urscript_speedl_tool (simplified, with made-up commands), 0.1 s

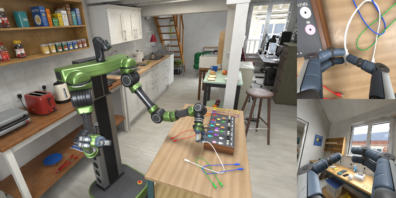R -240 427 584, 24 -51 -83, -97 -22 -14, 21, tips 0 -19 129, 12 18 131, -12 18 131. L 335 785 1023, 20 96 -20, -63 -4 -78, 2, tips 0 8 125, 12 -10 130, -12 -11 130. Base. Camera 877, -2 39 92, 100 5 0

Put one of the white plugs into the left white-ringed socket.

right: speedl(in_tool([0.000, 0.000, 0.000, 0.00, 0.00, 0.00]), a=5)
right: rq_move(213)
right: set_thumb([0.000, 0.000, 0.000])
right: set_index([0.000, 0.000, 0.000])
right: set_middle([0.000, 0.000, 0.000])
left: speedl(in_tool([0.108, -0.150, -0.045, -0.02, 0.72, 0.15]), a=5)
left: rq_move(255)
left: set_thumb([0.000, 0.000, 0.000])
left: set_index([0.000, 0.000, 0.000])
left: set_middle([0.000, 0.000, 0.000])
set_base([0.000, 0.000, 0.00])
